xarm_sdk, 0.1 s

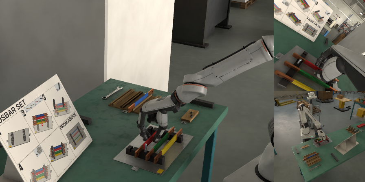R 470 275 905, 7 2 -100, 95 29 7, 14, tips 21 49 176, 34 83 178, 9 84 178, -14 58 86, -31 57 78. Base. Camera -545 1387 1772, 64 -65 -41, -70 -72 4
arm.set_servo_cartesian([469.6, 275.5, 904.6, 175.9, 0.3, 107.1])
arm.set_gripper_position(85)
arm.move_thumb(21.0, 49.1, 176.4)
arm.move_index(33.9, 83.5, 177.9)
arm.move_middle(8.9, 84.4, 177.6)
arm.move_ring(-13.8, 58.4, 85.8)
arm.move_little(-30.8, 56.7, 77.5)
base.move(0.0, 0.0, 0.0)

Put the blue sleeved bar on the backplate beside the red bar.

arm.set_servo_cartesian([469.5, 275.5, 904.9, 175.9, 0.2, 107.1])
arm.set_gripper_position(88)
arm.move_thumb(21.1, 48.8, 176.4)
arm.move_index(33.9, 83.6, 177.9)
arm.move_middle(8.7, 84.5, 177.4)
arm.move_ring(-13.8, 57.4, 92.8)
arm.move_little(-30.2, 55.9, 82.8)
base.move(0.0, 0.2, 0.0)
